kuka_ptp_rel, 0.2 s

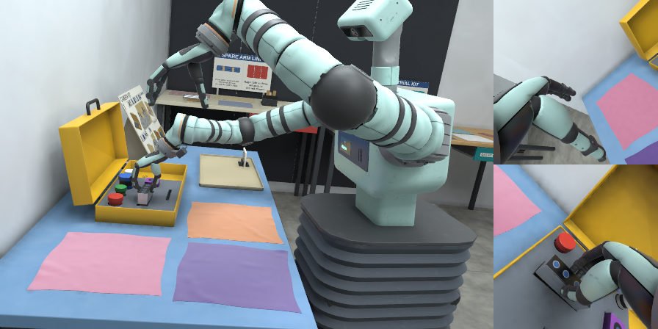R joints 59 40 -44 90 61 -91 84, 617 -161 76, 0 5 -100, 99 -10 0, 20, tips 12 24 104, 17 56 105, 3 56 105. L joints 100 60 -52 100 113 -117 98, 548 154 372, 0 0 -100, -100 0 0, 81, tips 13 10 103, 18 -89 104, 3 -90 105. Torso joints 225. Base. Camera 566 955 488, -19 -94 -28, -98 17 11

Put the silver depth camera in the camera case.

R: PTP_REL {A1 -0.10, A2 -0.13, A3 -0.29, A4 -0.02, A5 -0.37, A6 -0.16, A7 0.10}
R: GRIP(5.5)
R: SET_middle({middle_x -0.5, middle_y -1.6, middle_z -1.0})
